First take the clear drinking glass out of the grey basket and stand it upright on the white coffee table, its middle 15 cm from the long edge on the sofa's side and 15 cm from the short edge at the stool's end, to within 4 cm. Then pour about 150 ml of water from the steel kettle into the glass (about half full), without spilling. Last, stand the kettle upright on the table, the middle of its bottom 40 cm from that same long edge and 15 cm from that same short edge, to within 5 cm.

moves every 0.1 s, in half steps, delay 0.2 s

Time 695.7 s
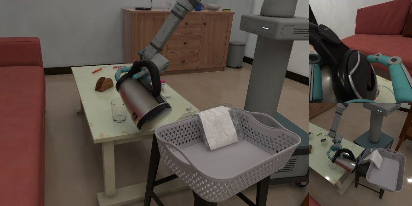C523 R468593516443513419437556554121t500412680i528516673m424549679e560491579

Rt502517502
Rt502517502
Rt502517502
Rt502517502m516467503
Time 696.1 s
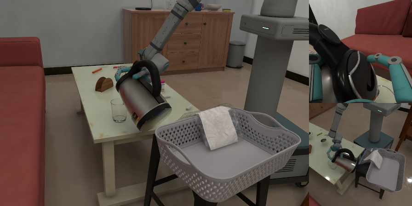C523 R468593516443513419437556554121t500412680i528516673m424549679e560491579

Rt502517502
Rt502517502
Rt502517502
Rt502517502
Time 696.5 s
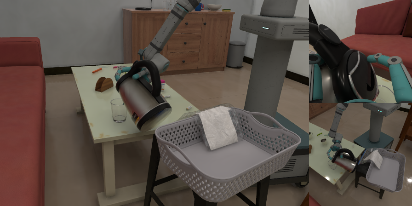C523 R468593516443513419437556554121t500412680i528516673m423549679e560491579

Rt502517502
Rt502517502
Rt502517502
Rt502517502
